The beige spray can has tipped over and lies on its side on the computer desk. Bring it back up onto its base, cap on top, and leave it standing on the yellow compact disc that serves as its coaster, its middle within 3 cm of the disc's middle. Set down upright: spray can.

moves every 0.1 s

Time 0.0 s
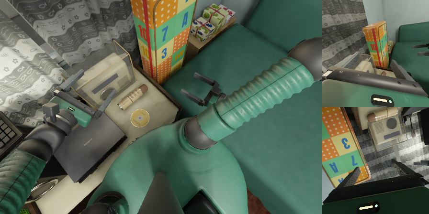C569 R531646337420507559441489420110e582563300 L444608315533529590581540457110e456536207

R499499499 L499499499
R492500500501497498500
R480502503502492496496
R467506506503487493500
R456511509504483489500
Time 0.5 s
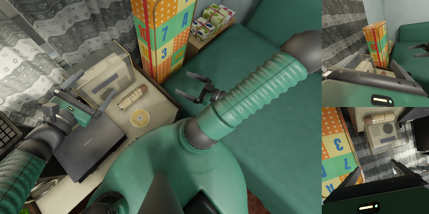C569 R520648339413512547452496412106e579562305 L444608315533529590581540457110e456536207

R451514511505481488500
R450516511505481488496
R452519511505481488500
R453520510505481488500
R455522510505481488500
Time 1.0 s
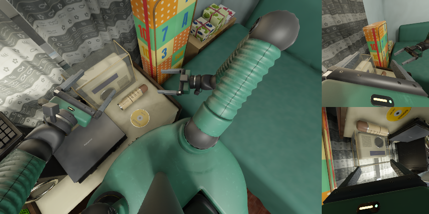C569 R495658346405528516487511401102e564562319 L444608315533529590581540457110e456536206

R456524510505480488496
R457527510505480487500
R459530509505480487500
R461532508506480487500
R463534507506480487496
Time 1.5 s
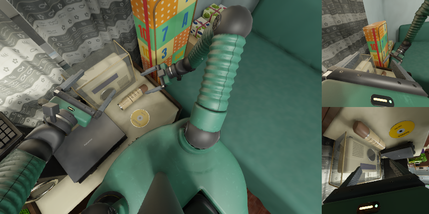C569 R473675351414549484528519406094e546568333 L444608315533529590581540457110e456536206

R467537504506479487500
R471539501506479487500
R477536499506481488500
R483530498505485490496
R489522497504489492500
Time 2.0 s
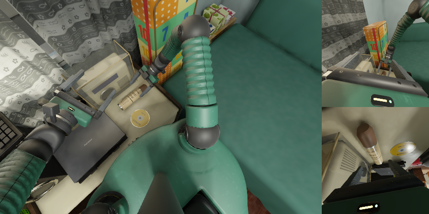C569 R461692352434565463560517422090e524580341 L445608315533529590581540457110e457536206

R494515496503492494500 L501498498
R498508497502496497500
R499502498501499499500
hold
hold
hold
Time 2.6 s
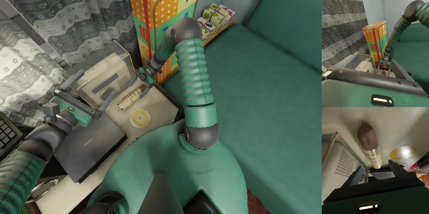C569 R459697351440570460567516427090e519583342 L445608315533529590581540457110e457536206

hold
hold
R500497498
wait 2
R500500499
R497506497500499500500
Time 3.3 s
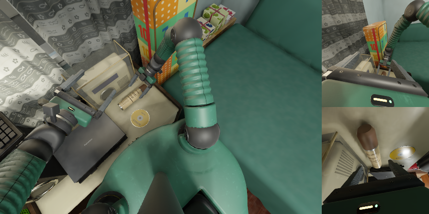C569 R459697351440570460567516427090e519583342 L445608315533529590581540457110e457536206

R494514496
R490524494
R488529494
R489525495
R491518495501500500480
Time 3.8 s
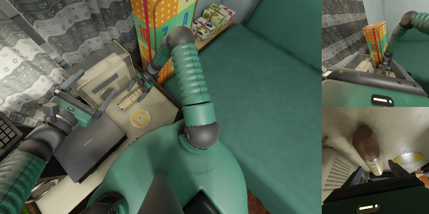C569 R454709348441570459568515428090e516593345 L445608315533529590581540457110e457536206

R494511496
R497507498
hold
hold
R500498499
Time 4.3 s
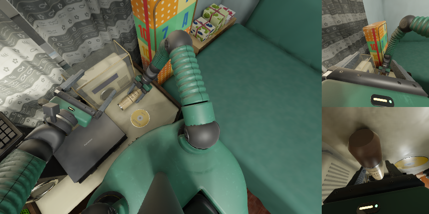C569 R452714348441570460568516428070e515597345 L445608315533529590581540457110e457536206

R500498498500500499460
R500498499500500500460
R500499499500500500460
R500499499500500500460
R500499499500500500490
R500499499500500500490
R500499499500500500490
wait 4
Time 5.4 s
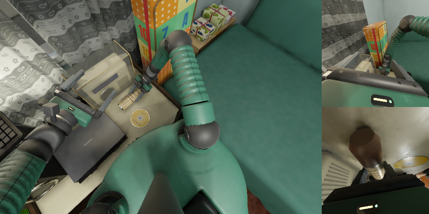C569 R452713348441570460568516428053e515596346 L445608315533529590581540457110e457536206

R500489499
R500479498501499500500
R499474498504495503500
R500475496507491506500
R501477496509489507500
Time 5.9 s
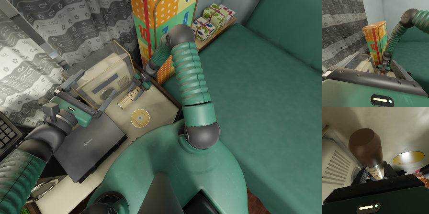C569 R452706347441570460571520432053e516589343 L445608315533529590581540457110e457536206

R501480496509488507500
R501484496508489506500
R501487497506492505500
R501492497503496503500
hold
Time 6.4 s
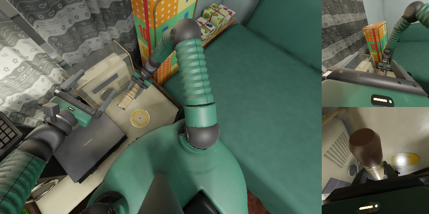C569 R452698346441570459578537450053e519583342 L445608315533529590581540457110e457536206

hold
hold
R501492497504495503500
R502485494509489507500
R504479490513484510500
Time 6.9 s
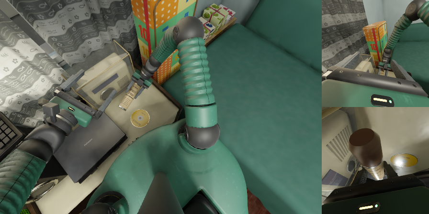C569 R453695344441569459580546462053e521581341 L445608315533529590581540457110e457536206

R505476487516480512500
R505477484518477514500
R506479481519474515500
R507482480520474516500
R508486479520474516500
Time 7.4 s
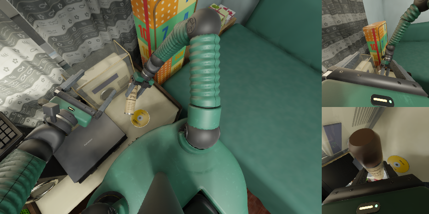C569 R456685336441569457569570518053e530573338 L445608315533529590581540457110e457536206

R508490478521474516500
R508493477521474516500
R508496477520474516500
R508497478520474516500
R508498479520474516500
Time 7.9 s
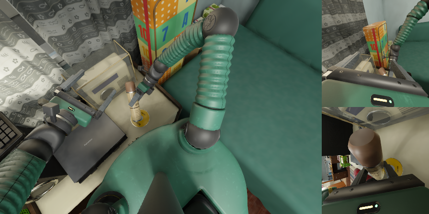C569 R460683324442569456526566570053e540572336 L445608315533529590581540457110e457536206

R508498480520474515500
R507498481521474515500
R506498483521474516500
R506500485520474516500
R505502488519474515500
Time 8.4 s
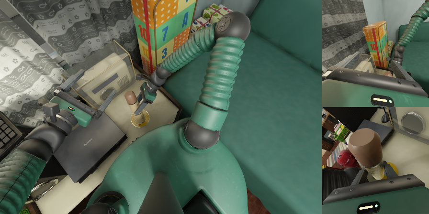C569 R464684316444570455470533590053e550575336 L445608315533529590581540457110e457536206

R503505491518476514500
R502508494517479513500
R501509496514483510500
R501509498511487508500
R500509499507492505500
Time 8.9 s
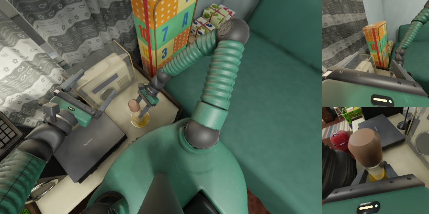C569 R464689314445570456439501579053e554582339 L445608315533529590581540457110e457536206

R500508499
R500504498
hold
hold
hold
R500501500
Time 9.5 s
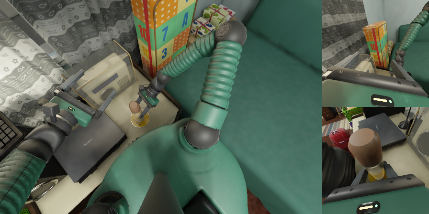C569 R464691314445571456438500578053e553584340 L445608315533529590581540457110e457536206

R500504500
R500504499
R500502498
hold
hold
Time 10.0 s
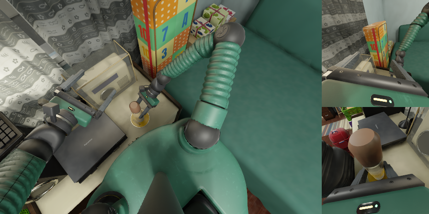C569 R464693314444570456438500578053e553586341 L445608315533529590581540457110e456536206

R500500499
R500500499500499500500
hold
hold
R500498499
hold
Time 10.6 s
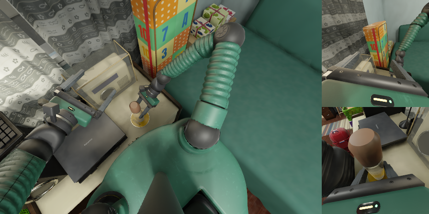C569 R464693314445570455437500578053e553586341 L445608315533529590581540457110e457536206

hold
hold
R500499499500500500521
hold
hold
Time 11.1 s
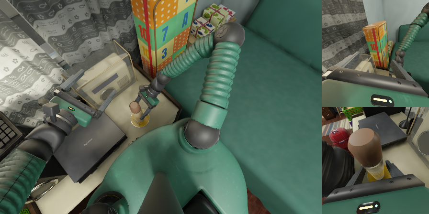C569 R464693314445570455437500578073e553586341 L445608315533529590581540457110e457536206

hold
R500498499500500500521
R505492502
R511483507501501500522
R518472513
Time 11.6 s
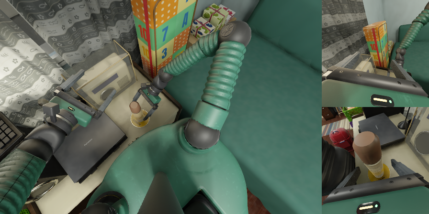C569 R468689316444571456438499578110e556583339 L445608315533529590581540457110e457536206

R524462517500500500500
R527457520
R526457521
R522463517
R517471513
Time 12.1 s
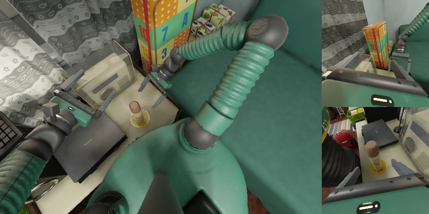C569 R480669327445571456438499578110e566569325 L445608315533529590581540457110e456536206

R510482508
R504492502
hold
hold
hold
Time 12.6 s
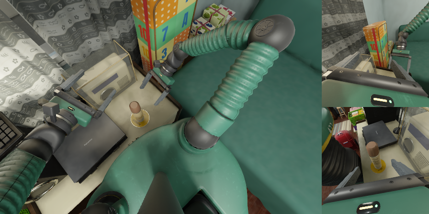C569 R482666328444571456438500578110e567567322 L445608315533529590581540457110e456536206

hold
hold
hold
hold
hold
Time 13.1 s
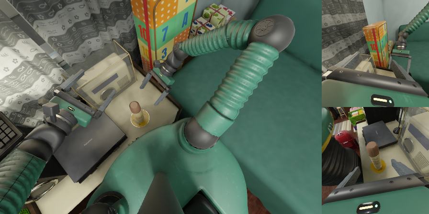C569 R482666328444570456438500578110e567567322 L445608315533529590581540457110e456536206

done
